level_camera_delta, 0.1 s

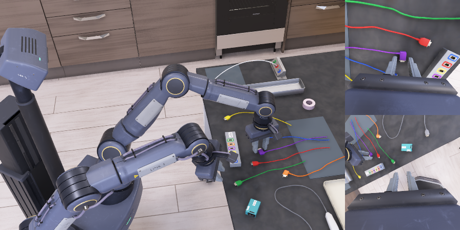R 69 1004 775, 33 92 20, -27 29 -92, 22. L 242 1188 1029, 0 100 0, -94 0 -34, 29. Camera 1204, -5 69 72, 100 7 0

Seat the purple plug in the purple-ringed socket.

R500500500 L500502500
